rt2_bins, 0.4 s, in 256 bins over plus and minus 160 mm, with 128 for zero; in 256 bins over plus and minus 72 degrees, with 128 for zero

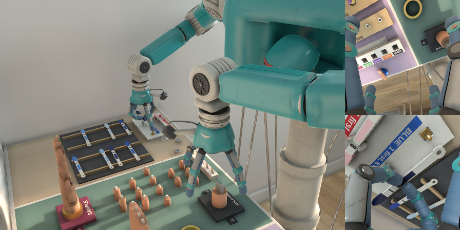R 90 -573 48, -1 -3 -100, 94 -35 0, 5, tips 0 -10 112, 91 0 113, 0 9 112, -87 0 116. L 349 -46 211, 0 0 -100, 0 -100 0, 126, tips 0 73 123, 73 0 123, 0 -73 123, -73 0 123. Base. Camera 817 310 666, -62 -62 -47, -69 72 -4

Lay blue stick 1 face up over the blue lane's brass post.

0 121 132 120 128 128 128 255 128 128 128 128 128 128 128 128 128 128 128 128 128 128 128 128 128 128 0 128 128 128 128 128 128 128 128 128 128 128 128 128 128 128
